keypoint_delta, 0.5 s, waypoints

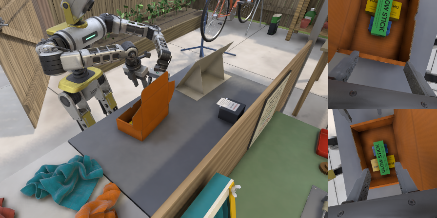R -110 597 893, 16 97 20, 84 -3 -54, 46. L -49 731 1039, -26 87 -43, -85 0 53, 85. Base. Camera 1659, 0 64 77, 100 0 0

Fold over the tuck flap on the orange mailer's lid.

R548422490498510440487500447 L500500500 B500500500
